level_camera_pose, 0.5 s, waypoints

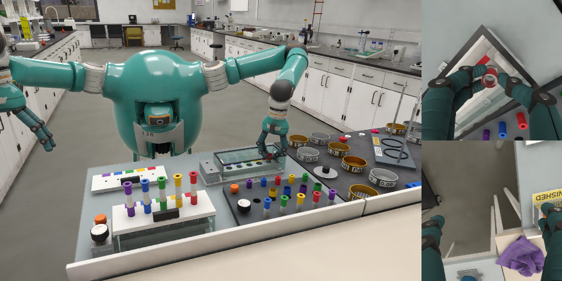R -455 290 603, 0 100 -1, 99 0 15, 126, tips 0 -75 146, 12 74 147, -12 74 147. L 214 463 898, -5 100 5, 86 7 -50, 13, tips 0 15 146, 12 -14 147, -12 -15 146. Camera 527, 0 41 91, 100 -1 0
R386573401500600499599500515126t500500500i500500500m500500500 L553616475495600505586507450013t500500500i500500500m500500500

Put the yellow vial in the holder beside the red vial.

L553603469495600505587507451019t500502500i500497500m500497500
